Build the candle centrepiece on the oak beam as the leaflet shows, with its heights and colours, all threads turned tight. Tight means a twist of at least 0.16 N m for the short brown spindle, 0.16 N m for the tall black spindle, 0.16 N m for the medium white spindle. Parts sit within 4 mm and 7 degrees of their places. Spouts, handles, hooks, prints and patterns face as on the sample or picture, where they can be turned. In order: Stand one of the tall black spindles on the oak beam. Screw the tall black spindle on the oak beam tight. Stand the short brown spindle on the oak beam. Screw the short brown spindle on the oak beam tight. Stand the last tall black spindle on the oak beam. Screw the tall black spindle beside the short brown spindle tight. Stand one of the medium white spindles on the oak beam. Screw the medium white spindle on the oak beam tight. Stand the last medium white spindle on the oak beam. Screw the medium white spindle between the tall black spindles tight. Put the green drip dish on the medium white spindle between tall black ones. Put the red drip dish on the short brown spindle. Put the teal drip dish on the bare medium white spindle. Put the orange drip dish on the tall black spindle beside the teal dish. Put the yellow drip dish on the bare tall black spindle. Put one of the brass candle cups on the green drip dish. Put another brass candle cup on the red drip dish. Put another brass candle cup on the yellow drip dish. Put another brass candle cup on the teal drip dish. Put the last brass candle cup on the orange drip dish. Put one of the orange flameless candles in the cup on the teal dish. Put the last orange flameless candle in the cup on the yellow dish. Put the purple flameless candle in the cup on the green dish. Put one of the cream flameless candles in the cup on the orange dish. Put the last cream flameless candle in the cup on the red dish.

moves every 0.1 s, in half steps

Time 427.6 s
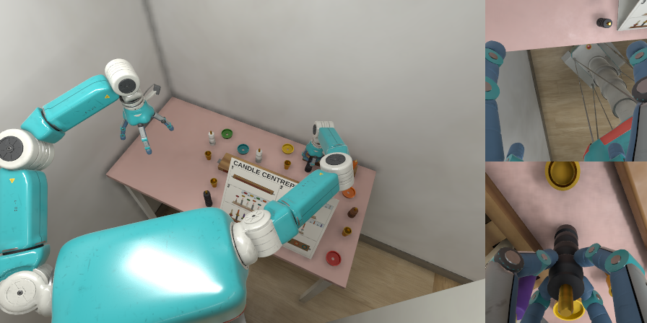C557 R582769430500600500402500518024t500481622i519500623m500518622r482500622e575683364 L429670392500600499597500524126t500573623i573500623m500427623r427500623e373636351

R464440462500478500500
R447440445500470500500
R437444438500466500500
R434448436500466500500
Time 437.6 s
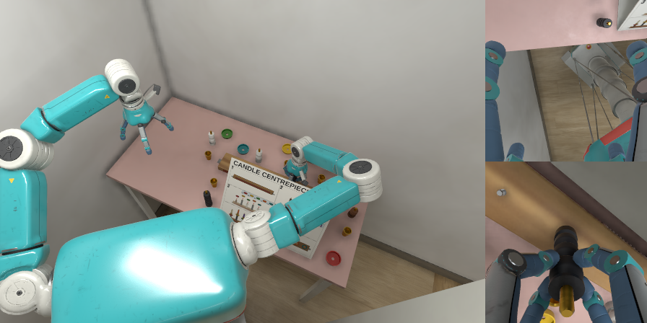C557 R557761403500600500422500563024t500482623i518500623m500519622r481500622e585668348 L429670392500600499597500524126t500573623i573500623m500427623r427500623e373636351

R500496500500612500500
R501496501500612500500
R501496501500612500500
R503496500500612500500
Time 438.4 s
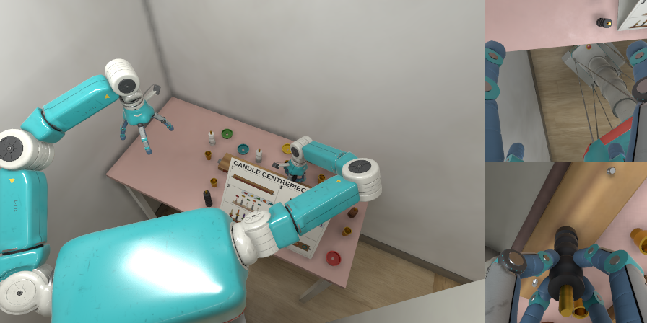C557 R557762404500600500569500572024t500482623i518500623m500519622r481500622e585668349 L429670392500600499597500524126t500573623i573500623m500427623r427500623e373636351

R504498499500612500500
R503496497500610500500e499494501
R503496497500610500500
R503498497500612500500
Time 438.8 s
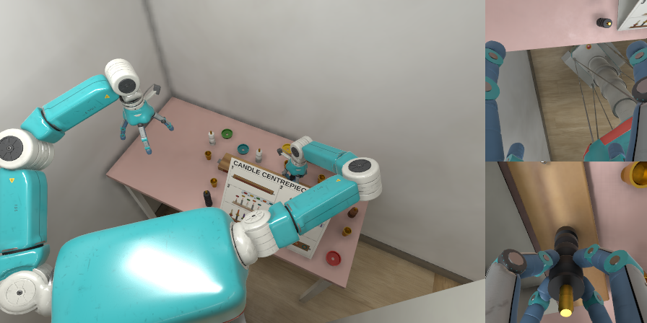C557 R557762404499600500600501498024t500482623i518500623m500519622r481500622e585668349 L429670392500600499597500524126t500573623i573500623m500427623r427500623e373636351

R503496497499612499500
R503496497497604500500
R503498497500566500500
R501496496500524500500
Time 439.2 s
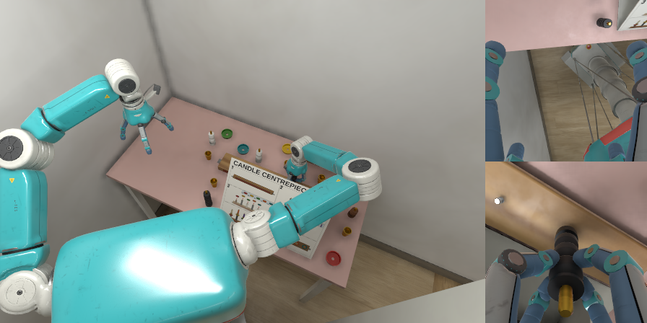C557 R557762404500600500577500436024t500482623i518500622m500519622r481500622e585668349 L429670392500600499597500524126t500573623i573500623m500427623r427500623e373636351

hold
hold
Rt500515492i479499488m499480489r521499489
R500496497500496500500t500505498i493500497m500493497r508500497
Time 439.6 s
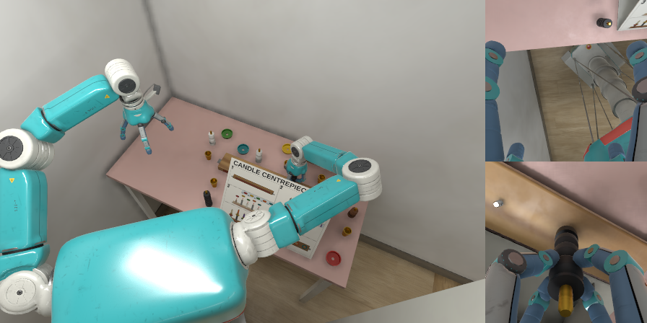C557 R557762404500600500574500433024t500482623i518500623m500519622r481500622e585668349 L429670392500600499597500524126t500573623i573500623m500427623r427500623e373636351

R501498499500486500500t500499500i501500500m500501500r499500500
R501498499500472500500t500498500i502500500m500502500r498500500
R500498497500438500500t500497500i503500500m500503500r497500500
R500498497500406500500t500496500i504500500m500504500r497500500
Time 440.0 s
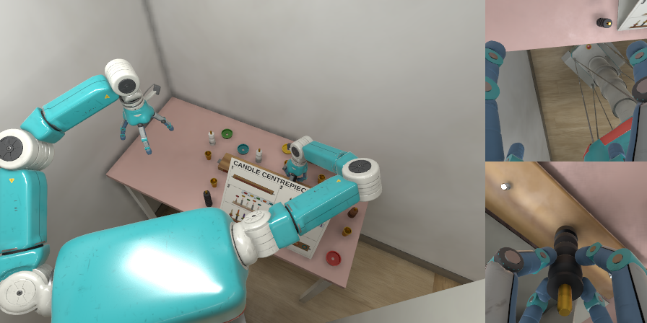C557 R557762404500600500592500462030t500479623i521500623m500522622r478500623e585668349 L429670392500600499597500524126t500573623i573500623m500427623r427500623e373636351

R500498497501392499500t500495499i505500500m500504500r495500500
R501498499501390499500r498500500
R500496500501392501500t500498500r499500500e497492503
R500496500501392501500
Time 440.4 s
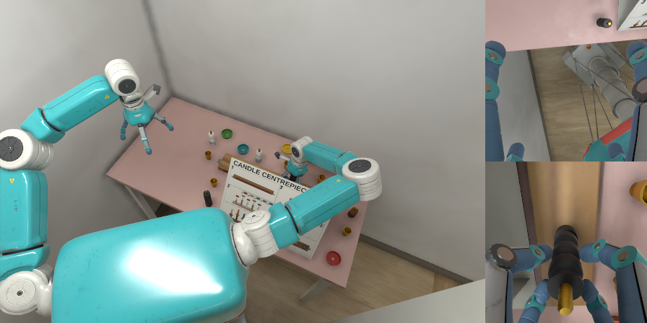C557 R557761404500600500591500541038t500474623i525500623m500525623r475500623e585668349 L429670392500600499597500524126t500573623i573500623m500427623r427500623e373636351

R500496500500388500500
R500498497500390500500
R500498497500390500500
R500498497501390499500
